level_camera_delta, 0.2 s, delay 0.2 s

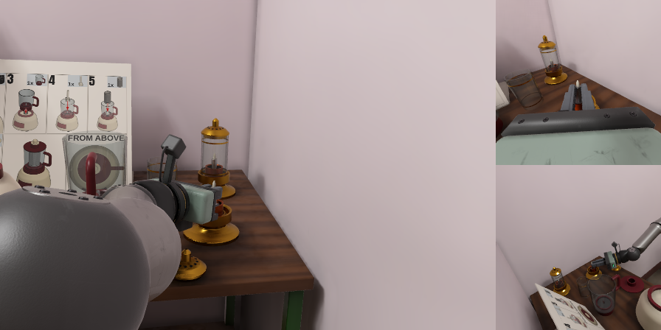R -49 275 746, 42 17 89, 91 0 -42, 11. Camera 1106, 2 29 96, 100 -5 0

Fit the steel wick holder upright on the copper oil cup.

R500509500500500500496
